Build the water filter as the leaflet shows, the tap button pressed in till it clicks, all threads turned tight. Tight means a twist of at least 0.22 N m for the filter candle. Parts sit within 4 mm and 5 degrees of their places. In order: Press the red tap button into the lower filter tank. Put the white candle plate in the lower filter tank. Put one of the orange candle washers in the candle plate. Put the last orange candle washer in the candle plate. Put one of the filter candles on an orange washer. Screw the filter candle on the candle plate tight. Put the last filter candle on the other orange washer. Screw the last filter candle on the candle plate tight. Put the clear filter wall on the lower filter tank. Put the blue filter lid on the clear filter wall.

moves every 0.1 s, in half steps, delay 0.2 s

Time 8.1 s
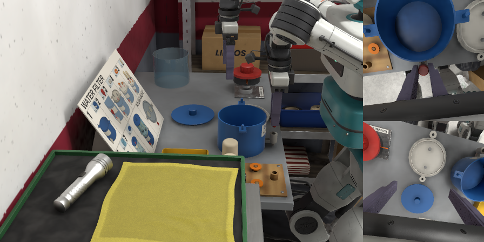C527 R534639602500600500498500400128e578579662 L566662551500600500510500599024e558563483

L500534498e494508512
L500532498
L500522498
L500510500
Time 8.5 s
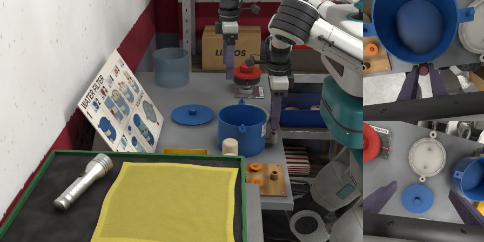C527 R534639602500600500498500400128e578579662 L566667551500600500510500600024e556565485

L500504500
L500502500
hold
hold
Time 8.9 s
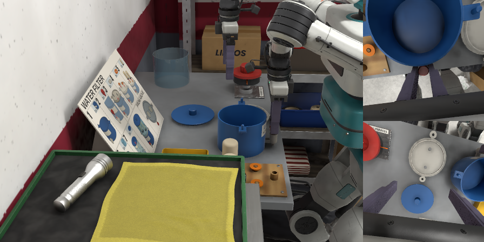C527 R534639602500600500498500400128e578579662 L566669550500600500510500600024e556565485

L500510500
L500520500
L496520500
L494514500
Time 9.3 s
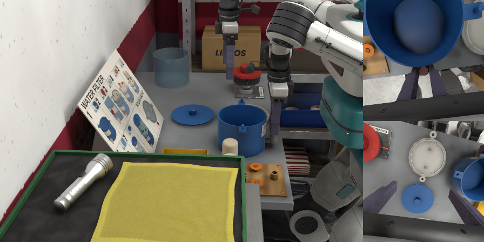C527 R534639602500600500498500400128e578579662 L566671550500600500510500600024e555567486

L492518500
L490522500
L488528500
L486532500
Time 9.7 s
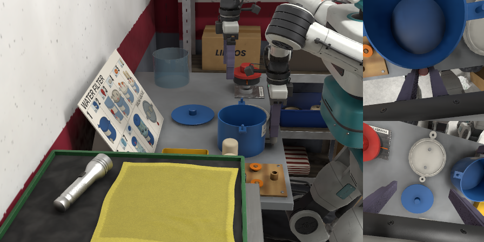C527 R535639602500600500498500400128e578578662 L566672551500600500510500600024e555567486

hold
hold
L486526500
hold
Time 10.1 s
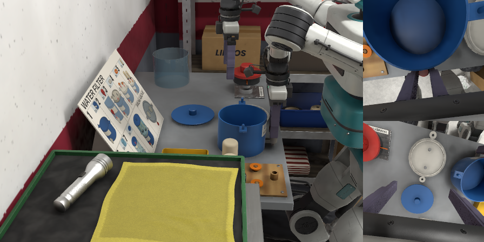C527 R535639602500600500498500400128e578579662 L566672551501600500510500599024e555568486

L486524500
L492516500
L496504500
L498496500
L500490500
L500488500
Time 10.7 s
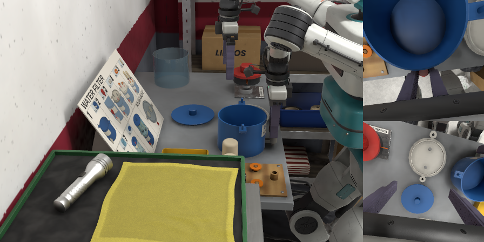C527 R534639602500600500498500400128e578579662 L565672551501600500510500600024e555568486

hold
hold
hold
L500504502
L500510502500500502518
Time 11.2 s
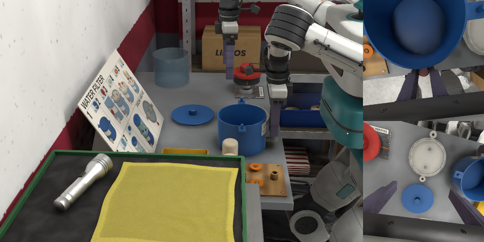C527 R534639602500600500498500400128e578579662 L566671550501600500510500600024e555567485

hold
hold
hold
hold
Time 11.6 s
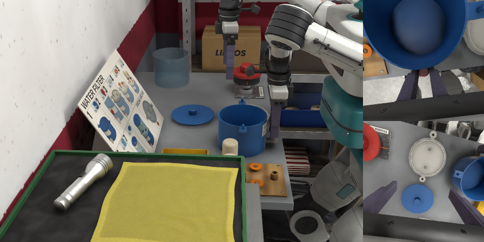C527 R534639602500600500498500400128e578579662 L566672551499600500510500600043e555567486

hold
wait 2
R506508500500514500475 L500482500e508486496
R512516498500532500500 L500460496e514476486
R520522498500552500500e510496506 L504438486e519468466
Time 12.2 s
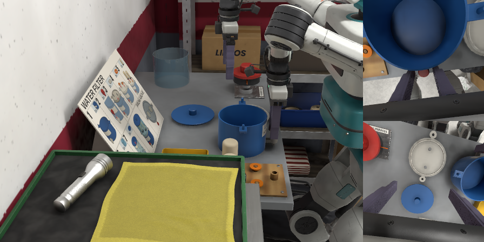C527 R535640602500600500494500400128e578579662 L565671551500600500510500600042e556566486

R524530498500566500500 L509428468500500500508e523466448
R528536497500574500500 L515440440e527470427
R530540497500580500500 L520462414e530482409
R530542497500582500500 L518484402e532494399
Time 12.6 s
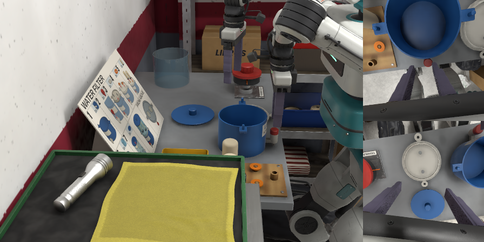C527 R540646601500600500449500414103e581579664 L567657543499600500510500600050e561559474

R530542497500582500500 L514498398e536506397
R532544497498582498500 L500506396e542520393
R532546497498582500500 L484508396e548532393
R528548499500574500500 L470508399e552538399
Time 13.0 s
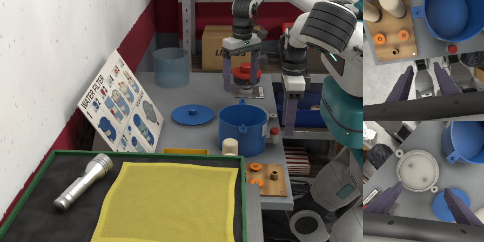C527 R547656601500600500408500461103e582580666 L570655521499600501510499599050e569560450

R522544498500560500500 L460506403
R514538498500542500500 L450506407
R508530498500524498500 L444506411
R504516498500510498500 L444506419
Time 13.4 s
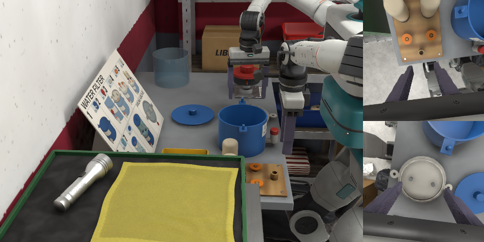C527 R552665600500600500400500506103e582583667 L562656500500600501510499599050e582570429

L447506431
L459504451
L473504467e510502494
L486502484e504496500
